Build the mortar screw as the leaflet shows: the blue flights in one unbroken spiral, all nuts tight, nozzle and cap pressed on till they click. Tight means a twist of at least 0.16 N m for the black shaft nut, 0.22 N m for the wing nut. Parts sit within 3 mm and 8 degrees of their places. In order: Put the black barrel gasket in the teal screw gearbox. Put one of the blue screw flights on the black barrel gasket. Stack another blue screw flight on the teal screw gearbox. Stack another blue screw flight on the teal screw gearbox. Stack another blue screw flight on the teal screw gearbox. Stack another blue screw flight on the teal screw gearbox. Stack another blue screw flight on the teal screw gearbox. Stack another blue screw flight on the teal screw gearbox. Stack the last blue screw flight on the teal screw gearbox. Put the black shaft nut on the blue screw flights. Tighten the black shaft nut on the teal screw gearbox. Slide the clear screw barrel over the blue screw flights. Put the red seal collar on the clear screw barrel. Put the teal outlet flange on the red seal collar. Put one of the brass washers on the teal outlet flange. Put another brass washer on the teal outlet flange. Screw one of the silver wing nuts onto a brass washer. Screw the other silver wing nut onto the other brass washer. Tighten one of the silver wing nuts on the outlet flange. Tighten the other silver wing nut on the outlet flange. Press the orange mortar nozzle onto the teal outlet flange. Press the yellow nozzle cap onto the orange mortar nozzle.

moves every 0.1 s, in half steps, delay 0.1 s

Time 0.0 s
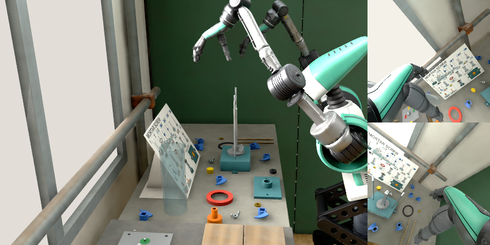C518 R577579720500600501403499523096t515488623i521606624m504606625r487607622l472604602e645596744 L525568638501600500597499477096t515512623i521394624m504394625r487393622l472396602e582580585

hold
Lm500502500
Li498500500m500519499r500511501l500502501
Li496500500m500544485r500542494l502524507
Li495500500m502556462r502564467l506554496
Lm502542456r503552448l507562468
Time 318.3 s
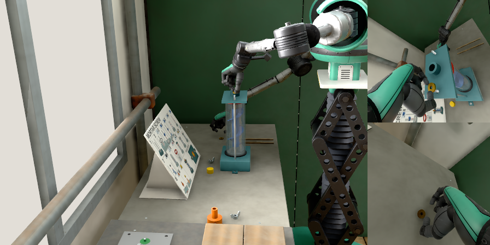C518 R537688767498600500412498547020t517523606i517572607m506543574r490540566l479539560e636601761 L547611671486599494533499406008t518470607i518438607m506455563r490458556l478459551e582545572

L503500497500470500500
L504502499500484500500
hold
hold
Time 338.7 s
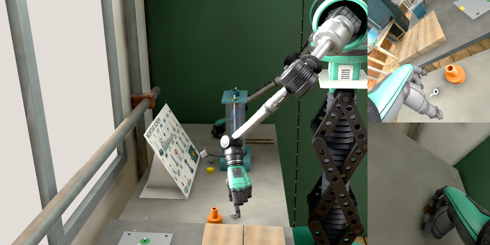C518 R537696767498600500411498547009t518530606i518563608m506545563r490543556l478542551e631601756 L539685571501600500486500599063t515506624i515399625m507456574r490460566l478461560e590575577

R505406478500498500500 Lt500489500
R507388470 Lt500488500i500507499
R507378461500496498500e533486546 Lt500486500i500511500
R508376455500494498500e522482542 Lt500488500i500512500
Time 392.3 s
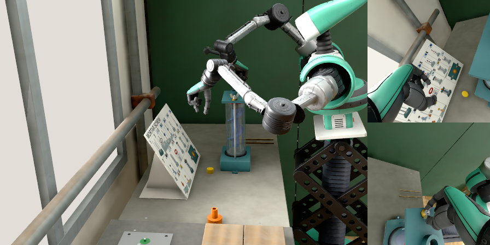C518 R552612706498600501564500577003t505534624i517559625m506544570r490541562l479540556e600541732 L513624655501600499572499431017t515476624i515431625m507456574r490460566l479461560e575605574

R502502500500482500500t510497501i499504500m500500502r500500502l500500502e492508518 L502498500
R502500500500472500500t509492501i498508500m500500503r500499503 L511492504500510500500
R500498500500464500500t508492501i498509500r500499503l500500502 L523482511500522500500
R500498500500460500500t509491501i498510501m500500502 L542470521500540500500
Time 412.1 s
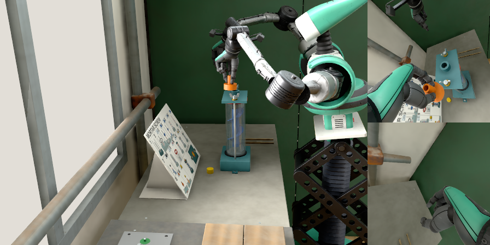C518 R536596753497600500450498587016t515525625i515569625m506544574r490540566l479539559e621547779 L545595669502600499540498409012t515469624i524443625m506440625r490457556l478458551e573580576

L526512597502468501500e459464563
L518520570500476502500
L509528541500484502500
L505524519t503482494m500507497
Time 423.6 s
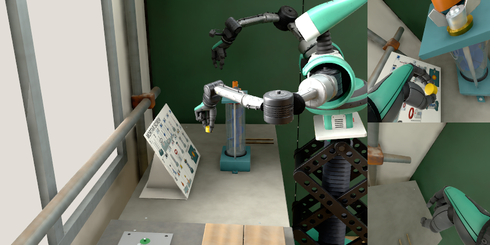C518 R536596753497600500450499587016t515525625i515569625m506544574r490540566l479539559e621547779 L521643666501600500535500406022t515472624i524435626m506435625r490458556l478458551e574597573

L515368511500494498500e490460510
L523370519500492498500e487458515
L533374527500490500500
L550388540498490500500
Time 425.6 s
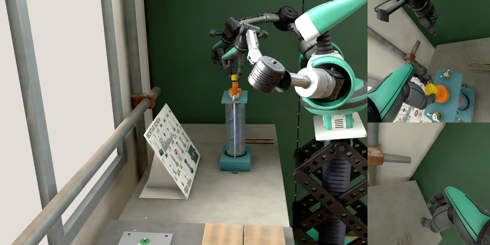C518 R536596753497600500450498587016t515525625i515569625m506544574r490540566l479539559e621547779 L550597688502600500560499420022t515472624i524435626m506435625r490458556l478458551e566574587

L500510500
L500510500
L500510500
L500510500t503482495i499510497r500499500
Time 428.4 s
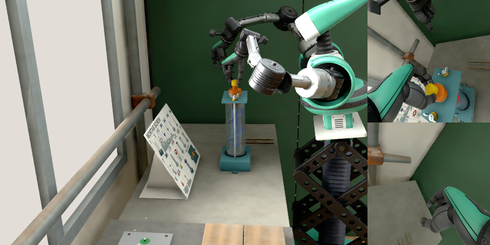C518 R536596753497600500450499587016t515525625i515569625m506544574r490540566l479539559e621547779 L550602688501600500560499420022t516473625i524436626m506435625r490457556l478458551e566575586

Lt500501500i500499500m500498500
L500496500t500502499i500498499m500498499
L500492500t500502499i500497499m500497499
L502478500t500507499i500492499m500492499r500502503l500501501
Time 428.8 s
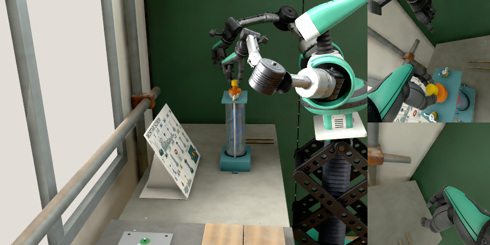C518 R536596753497600500450498587016t515525625i515569625m506544574r490540566l479539559e621547779 L550602688501600500561500420027t515475625i524434626m506433626r490457556l478458551e566575586

L503460497t500502500i500497500m500498500
L512436481500498500500t500505500i499494500m500494500r500501503l501502505
L519424457500496500500t500508500i499491500m500491500r500501506l500500504
L516436418500492500500t500511500i500487500m500487500l500501503
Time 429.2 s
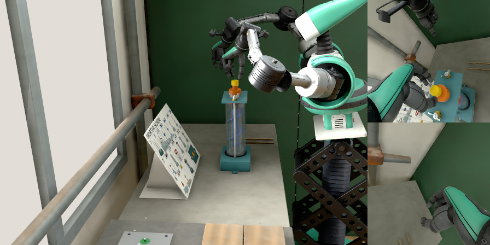C518 R536596753497600500450499587016t515525625i515569625m506544574r490540566l479539559e621547779 L551594687501600500561499421036t515479624i524428625m506428625r490459559l478460553e567572587

L509460387500488500500m500491500r500501505l500500502e559510425
L504478382500486498500r500500502e566518421
L502484395498486499500i500499500r500500502l501500502
L500490420498490499500
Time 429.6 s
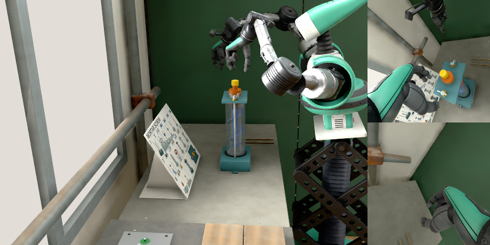C518 R536596753497600500450499587016t515525625i515569625m506544574r490540566l479539559e621547779 L553584667500600501567500426059t515490624i524416625m506416625r490460565l478460557e577573573

L500492445498492500500l500500502
L500496471
Ll500500501
hold
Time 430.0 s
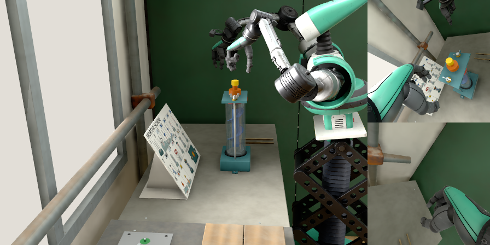C518 R536596753497600500450499587016t515525625i515569625m506544574r490540566l479539559e621547779 L552582655500600500571500430060t515491624i524416625m506416625r490460566l478461559e585577566

hold
L500500500
hold
hold
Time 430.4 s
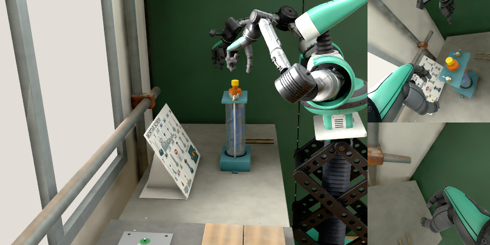C518 R536596753497600500450499587016t515525625i515569625m506544574r490540566l479539559e621547779 L552582655500600500571499430060t515491624i524416625m506416625r490460566l478461559e585577566

hold
hold
hold
hold
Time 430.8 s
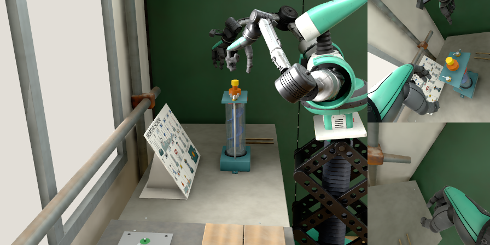C518 R536596753497600500450498587016t515525625i515569625m506544574r490540566l479539559e621547779 L552582655500600500571499430060t515491624i524416625m506416625r490460566l478461559e585577566

done
